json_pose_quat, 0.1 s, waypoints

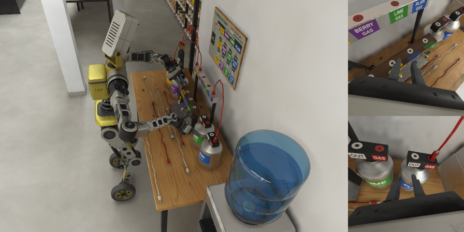R 481 -414 216, 78 -12 -62, 15 -92 37, 29. L 487 -7 294, 51 -44 -74, -72 -68 -9, 26. Base. Camera 65 -1419 1321, 19 72 -67, 97 -22 4
{"right": {"position": [0.481, -0.414, 0.216], "rotation": [0.138, 0.887, 0.150, 0.414], "gripper": 0.029}, "left": {"position": [0.487, -0.007, 0.294], "rotation": [0.103, 0.849, -0.384, 0.349], "gripper": 0.026}, "base": [0.000, 0.000, 0.000]}

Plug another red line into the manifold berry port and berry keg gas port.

{"right": {"position": [0.470, -0.395, 0.205], "rotation": [0.138, 0.894, 0.245, 0.348]}, "left": {"position": [0.450, 0.036, 0.278], "rotation": [0.075, 0.863, -0.420, 0.272]}}
